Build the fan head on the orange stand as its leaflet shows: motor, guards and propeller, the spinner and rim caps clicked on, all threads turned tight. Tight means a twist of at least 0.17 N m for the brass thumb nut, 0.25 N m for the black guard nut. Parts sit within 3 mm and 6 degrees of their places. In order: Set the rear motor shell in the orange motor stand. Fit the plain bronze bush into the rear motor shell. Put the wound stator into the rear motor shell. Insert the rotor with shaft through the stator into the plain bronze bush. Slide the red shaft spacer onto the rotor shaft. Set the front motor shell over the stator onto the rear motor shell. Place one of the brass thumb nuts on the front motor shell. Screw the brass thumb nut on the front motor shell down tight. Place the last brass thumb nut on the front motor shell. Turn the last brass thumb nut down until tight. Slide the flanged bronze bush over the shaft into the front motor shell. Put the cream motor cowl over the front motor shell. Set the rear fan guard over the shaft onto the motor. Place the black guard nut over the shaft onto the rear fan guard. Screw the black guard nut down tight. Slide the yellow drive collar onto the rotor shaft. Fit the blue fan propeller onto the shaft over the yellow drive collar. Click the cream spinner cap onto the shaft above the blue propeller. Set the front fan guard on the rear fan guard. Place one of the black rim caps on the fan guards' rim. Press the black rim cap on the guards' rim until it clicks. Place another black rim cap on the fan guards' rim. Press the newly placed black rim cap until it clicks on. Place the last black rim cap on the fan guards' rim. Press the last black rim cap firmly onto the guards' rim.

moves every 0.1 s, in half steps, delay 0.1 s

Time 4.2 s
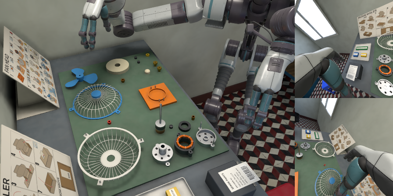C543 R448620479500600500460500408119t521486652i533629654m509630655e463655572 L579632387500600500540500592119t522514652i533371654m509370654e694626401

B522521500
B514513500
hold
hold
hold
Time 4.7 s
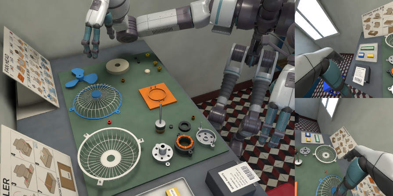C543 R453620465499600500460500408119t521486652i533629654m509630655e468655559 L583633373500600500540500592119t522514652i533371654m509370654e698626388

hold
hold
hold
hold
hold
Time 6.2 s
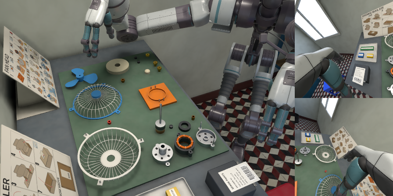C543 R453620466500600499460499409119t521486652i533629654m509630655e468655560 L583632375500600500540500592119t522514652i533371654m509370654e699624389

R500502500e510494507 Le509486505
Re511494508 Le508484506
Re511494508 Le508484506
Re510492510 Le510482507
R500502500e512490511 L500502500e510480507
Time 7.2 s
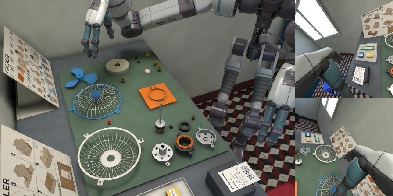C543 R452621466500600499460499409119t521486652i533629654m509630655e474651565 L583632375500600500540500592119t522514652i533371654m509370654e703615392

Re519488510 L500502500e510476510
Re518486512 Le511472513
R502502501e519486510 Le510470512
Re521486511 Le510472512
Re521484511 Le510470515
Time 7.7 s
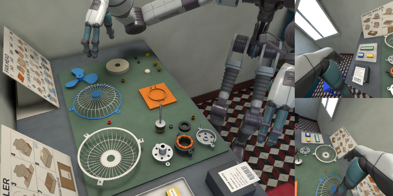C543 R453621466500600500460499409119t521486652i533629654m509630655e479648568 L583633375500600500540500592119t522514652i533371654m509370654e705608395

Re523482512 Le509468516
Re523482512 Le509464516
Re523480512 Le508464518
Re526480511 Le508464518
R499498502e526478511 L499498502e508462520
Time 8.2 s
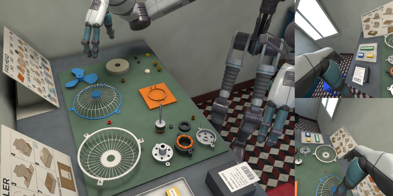C543 R453621466500600500460500409119t521486652i533629654m509630655e484643571 L583633375500600500540500592119t522514652i533371654m509370654e707599399

Re526478511 Le507460522
R502500501e524480510 Le507462522
Re520482509 L500500500e506468519
Re515486506 Le503478515
R500498500e511488506 L500498500e502482513
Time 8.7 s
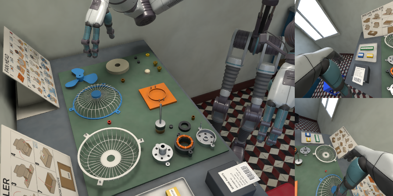C543 R453621467500600500460500409119t521486652i533629654m509630655e490638574 L583632375500600500540500592119t522514652i533371654m509370654e709590404

Re507490504 Le503484511
R500494500 L500492500
R500496500
hold
hold
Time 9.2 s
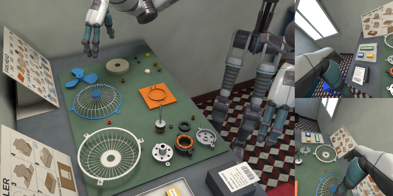C543 R453621467500600500460500409119t521486652i533629654m509630655e492636575 L583633375500600500540500592119t522514652i533371654m509370654e709587407

hold
L500498500
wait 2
R501498498
R502498496 B500500498
R504498493500498500500 B501501497
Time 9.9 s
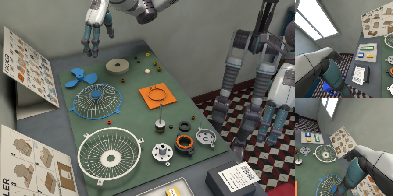C543 R453620466500600500460500409119t521486652i533629654m509630655e492636574 L583632375500600500540500592119t522514652i533371654m509370654e709587406

R503498490 B501502495
R505500487500498500500 B502502494
R506500485500496500500 B502502493
R507498483 B502502492
R506498480500496500500 B502503490
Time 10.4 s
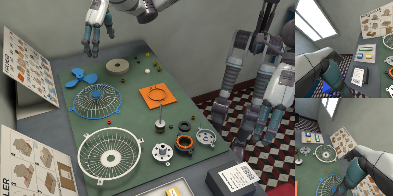C543 R453620466500600500460500408119t521486652i533629654m509630655e492636574 L580632375500600500542500591119t522514652i533371654m509370654e707587404

R509498480500496500500 B503504489
R510498476498494499500 B503504488
R512500473498494499500 B503504487
R512502470500494500500 B503504485
R512500470499494502500 B504505484
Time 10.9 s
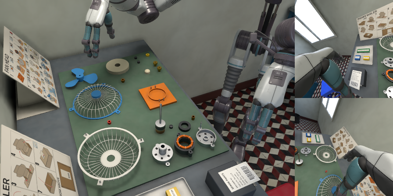C543 R453621466500600500460500408119t521486652i533629654m509630655e494635574 L574632375500600500546500589119t522514652i533371654m509370654e702587400

R512498468499494502500 B505505483
R514500465500492500500 B505506482
R514498460500492500500 B505506482
R517500459500492500500 B505506481
R517498459498492499500 B505506480
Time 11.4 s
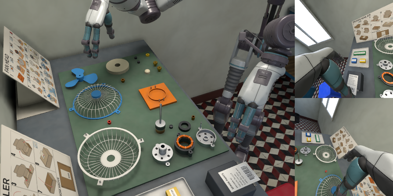C543 R453620465499600500460500408119t521486652i533629654m509630655e496635573 L564632377500600500551500586119t522514652i533371654m509370654e694587393

R514500460498492499500 B505506478
R515500458500492500500 B505507477
R519500456500490500500 B506507477
R521498452500490500500 B506507477
R520500450500490500500 B506507476
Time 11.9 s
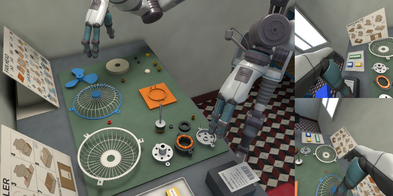C543 R453620466500600500460500408119t521486652i533629654m509630655e499634572 L553632380500600500558500581119t522514652i533371654m509370654e684587386

R519500451500490500500 B506508475
R521500452497490501500 B506508475
R521498452497490501500 B507508475
R521500448500490500500 B507508474
R519500447500490500500 B507508474
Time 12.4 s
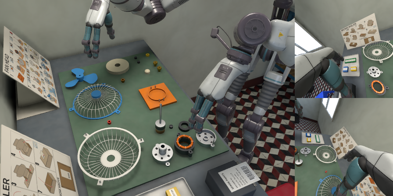C543 R453620465499600500460499408119t521486652i533629654m509630655e503634570 L540632383500600500565500576119t522514652i533371654m509370654e672587378

R521502448500488500500 B506508474
R523500449498488499500e505500457 B506508474
R522498450498490499500 B507508473
R523496449500490500500 B507508473
R521506448502490501500 B507508473
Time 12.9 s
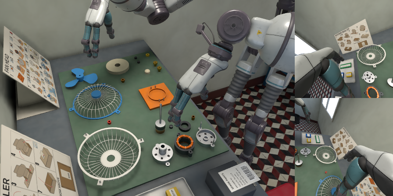C543 R453619465500600499460499408119t521486652i533629654m509630655e507634567 L527631389500600500572500570119t522514652i533371654m509370654e658586372

R520504445500490500500 B506508474
R519496447497490501500 B507508474
R522498450498488499500 B507508474
R523500453500488500500 B507508474
R521498452500490500500 B506508475
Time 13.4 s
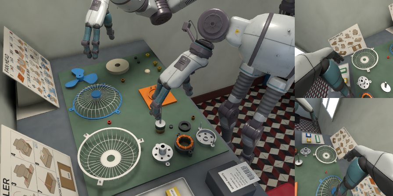C543 R453620465500600500461500408119t521486652i533629654m509630655e510633565 L515632395500600500578500563119t522514652i533371654m509370654e643586366

R519500451500490500500 B506507476
R519500451500490500500 B506507476
R520498454499490502500 B506507476
R519500456500492500500 B506507477
R518500458498492499500 B505507478
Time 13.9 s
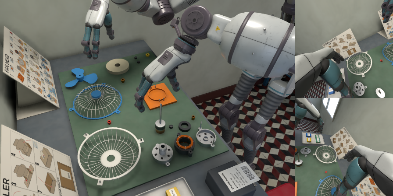C543 R453620465499600500461500408119t521486652i533629654m509630655e513632564 L504632403500600500583500555119t522514652i533371654m509370654e629586362

R518500458498492499500 B505507479
R517502459500492500500 B505506479
R515498463500492500500 B505506480
R514500465500492500500 B505506482
R513502466500492500500 B505506483
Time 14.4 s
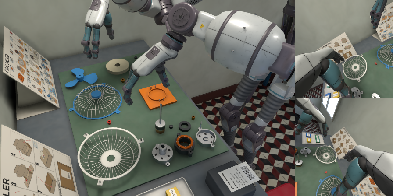C543 R453620465500600500461500408119t521486652i533629654m509630655e515632562 L495632409500600500587500549119t522514652i533371654m509370654e617586360

R513500466500494500500 B504505483
R512498468500494500500 B504504484
R512498473500494500500 B503504486
R510500476499494502500 B503504487
R510502478500496500500 B503504488
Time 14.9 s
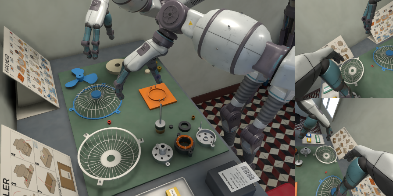C543 R453620464500600500461500408119t521486652i533629654m509630655e517631561 L489632415500600500590500544119t522514652i533371654m509370654e607586358

R510500478500496500500 B503504489
R508498481500496500500 B503503490
R506500485500496500500 B502503491
R504500488 B502502493
R503500490498498499500 B501502495
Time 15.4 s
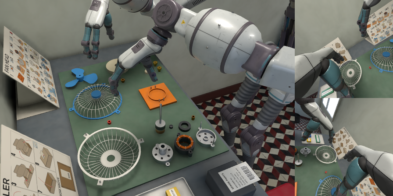C543 R453620464499600500461500408119t521486652i533629654m509630655e518631560 L485632418500600500591500541119t522514652i533371654m509370654e601586358

R505498491 B501501496
R503500495500498500500 B501501497
R502500496
hold
hold
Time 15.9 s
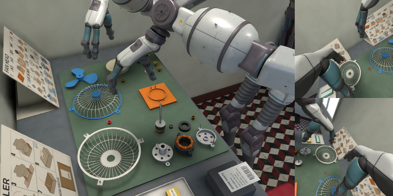C543 R453620464500600500461500408119t521486652i533629654m509630655e518631560 L484632419500600500592500540119t522514652i533371654m509370654e599586358

hold
hold
R511504513t500503501i500494501m500497500 L511502506499506502500t500497501i500506501m500503500
R522508527497500501500t500506501i500491501m500493500 L520504513499512502500t500494501i500509501m500507500
R531512539495500502500t500509501i500489500m500490500 L529504518498516504500t500491501i500511500m500510500
R535512546495500502500t500510501i501490500m500489500 L532502521499518506500t500490501i501510500m500511500
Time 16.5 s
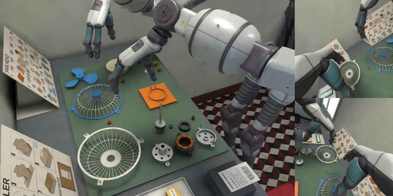C543 R455621466499600499461499408116t521489653i533623655m509627654e520633563 L486633421499600499593501536116t522511653i533377655m509373654e600587357

R538512548495500502500t500510500i501490500m500490500 L535504523499520506500t500490500i501510500m500511500
R538514548t500511500i500490500m500490500 L536508522500520504500t500489500i500510500m500511500
R537514545497500501500t500510500i500489500m500489500 L533506520500520504500t500490500i500511500m500510500
R536514544496500500500t500510500i500489500m500489500 L532506521500520504500t499490500i500511500m500510500e526498485
R536514547496500500500t500511500i500489500m500489500 L533506520500520504500t500489500i500511500m500511500
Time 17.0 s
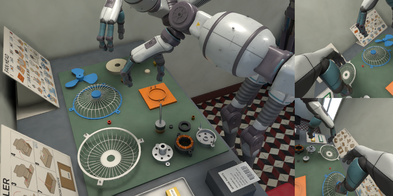C543 R464624478497600495461494408082t522506653i534607655m509610654e527641576 L494634426494600498598506520082t522494653i534393655m509390654e608589353

R537516549496500500500t500510500i500489500m500489500 L533506522500520504500t500490500i500511500m500511500
R538514548495498502500t500509500i500489500m500489500 L534504521500520504500t500491500i500511500m500511500
R537514545t500509500i500495500m500489500 L534506521501520503500t500491500i500505500m500511500
R536514544497500501500t500509500i500496500m500495500 L534508521503520504500t500491500i500504500m500505500
R536516547496500500500t500503500i500499500m500499500e544522544 L533508520502520505500t500497500i500501500m500501500
